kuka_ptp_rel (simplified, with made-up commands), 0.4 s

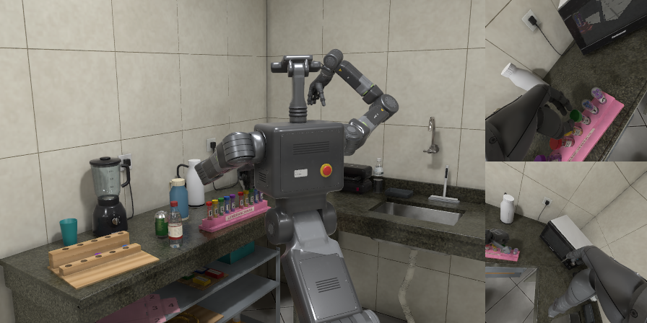R joints 126 63 -72 102 -88 106 -142, 392 -330 539, 0 0 -100, 100 0 0, 96, tips 15 -12 123, 21 106 124, 4 106 125, -13 107 122, -28 104 102. L joints 65 4 -71 82 26 -90 72, 540 -53 145, 0 0 -100, -100 -10 0, 15, tips 15 -32 124, 24 -62 125, 6 -61 125, -10 -40 66, -22 -39 60. Torso joints 330. Base. Camera -1383 804 681, 90 -39 -19, -40 -92 -1

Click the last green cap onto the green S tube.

L: GRIP(4.8)
L: SET_thumb({thumb_x 0.2, thumb_y -3.7, thumb_z 0.0})
L: SET_index({index_x 0.0, index_y 4.3, index_z 0.0})
L: SET_middle({middle_x 0.0, middle_y 5.0, middle_z 0.1})
